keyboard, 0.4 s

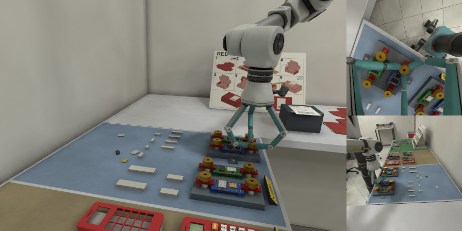R 217 287 579, 1 100 4, -21 4 -98, 19, tips 0 -16 166, 14 8 167, -14 8 166. Base. Camera 298, 0 30 95, 100 -2 0

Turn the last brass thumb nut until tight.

> w1 e9 x15
